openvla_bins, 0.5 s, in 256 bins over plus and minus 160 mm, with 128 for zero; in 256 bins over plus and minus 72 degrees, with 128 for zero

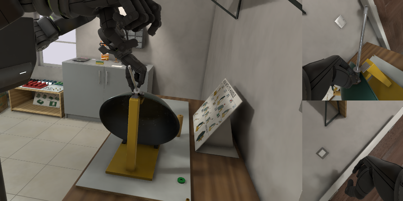R -9 -89 343, 57 80 18, 81 -50 -30, 10, tips 14 23 90, 14 56 92, 5 36 62, -9 34 55, -18 33 50. L -55 -41 773, -8 94 33, -96 -16 22, 0, tips 18 -36 103, 15 -41 103, 6 -38 53, -9 -36 47, -18 -35 43. Base. Camera 538, 8 -94 -33

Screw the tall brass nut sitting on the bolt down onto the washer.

128 128 128 128 128 128 32 128 128 128 128 128 128 128 128 128 128 128 128 128 128 128 127 128 128 128 128 128 0 128 129 129 127 127 129 128 128 128 128 128 128 128 128 128 128 128 128
